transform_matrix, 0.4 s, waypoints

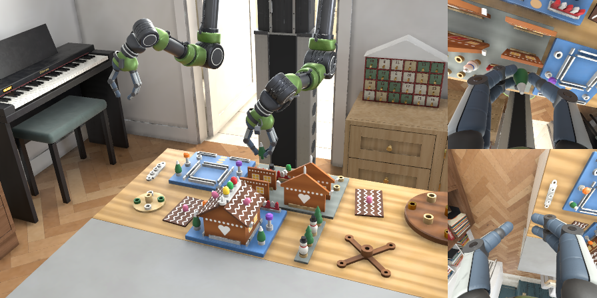R 500 -407 292, 19 -8 -98, -23 96 -13, 29, tips 0 -24 145, 12 23 146, -12 23 146. L 509 111 148, 0 1 -100, 16 -99 -1, 16, tips 0 17 144, 12 -17 147, -12 -17 146. Base. Camera 1863 635 951, -79 -39 -48, -41 91 -7
right matrix: -0.954 -0.232 0.191 0.500 -0.251 0.964 -0.084 -0.407 -0.165 -0.128 -0.978 0.292; gripper: 0.029; thumb: 0.000 -0.024 0.145; index: 0.012 0.023 0.146; middle: -0.012 0.023 0.146
left matrix: 0.988 0.157 -0.003 0.509 0.157 -0.988 0.007 0.111 -0.002 -0.007 -1.000 0.148; gripper: 0.016; thumb: 0.000 0.017 0.144; index: 0.012 -0.017 0.147; middle: -0.012 -0.017 0.146
base: 0.000 0.000 0.000

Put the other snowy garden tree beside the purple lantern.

right matrix: -0.954 -0.232 0.191 0.500 -0.251 0.964 -0.084 -0.407 -0.165 -0.128 -0.978 0.291; gripper: 0.030
left matrix: 0.995 -0.102 -0.002 0.537 -0.102 -0.995 -0.001 0.018 -0.002 0.002 -1.000 0.096; gripper: 0.001; thumb: 0.000 0.008 0.141; index: 0.012 -0.008 0.143; middle: -0.012 -0.010 0.143
